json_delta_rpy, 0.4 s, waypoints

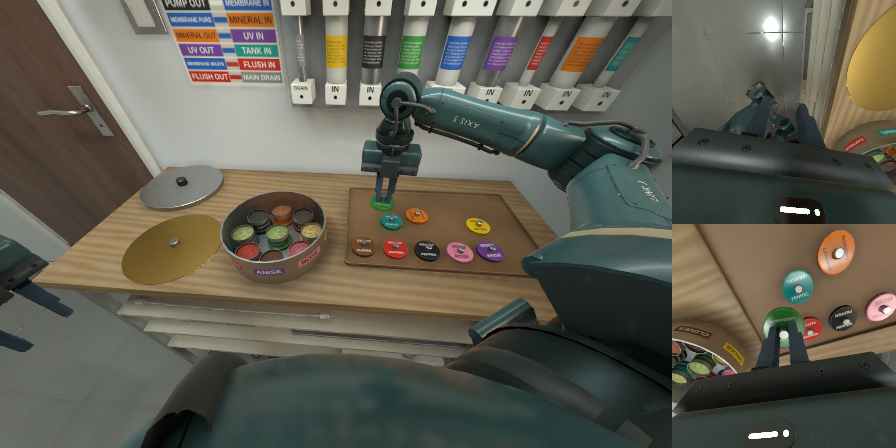R 430 -319 935, 0 -1 -100, -60 -80 1, 14. L 383 265 949, -1 0 -100, 71 -70 0, 36. Base. Head -26 44. Camera 103 -36 1252, 64 -31 -70, -44 -90 0

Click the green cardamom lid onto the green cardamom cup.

{"right": {"position": {"x": 40.8, "y": 141.6, "z": -2.9}, "rotation": {"roll": 0.4, "pitch": -0.2, "yaw": -0.5}, "grip": 0.07}, "left": {"position": {"x": 0.0, "y": 0.1, "z": 0.0}}, "base": {"forward": -0.1, "left": 0.0, "turn_left": 0.0}}
